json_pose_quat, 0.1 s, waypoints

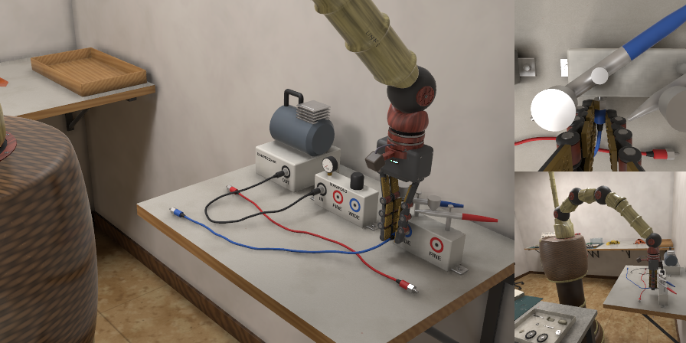R 565 -509 55, -1 1 -100, -43 -90 -1, 11. Base. Camera -552 -686 686, 84 34 -42, 38 -92 0
{"arm": {"position": [0.565, -0.509, 0.055], "rotation": [0.005, -0.976, 0.218, 0.004], "gripper": 0.011}, "base": [0.000, 0.000, 0.000]}

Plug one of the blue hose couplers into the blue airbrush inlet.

{"arm": {"position": [0.585, -0.520, 0.064], "rotation": [0.004, -0.976, 0.218, 0.001], "gripper": 0.000}, "base": [0.001, 0.000, 0.000]}
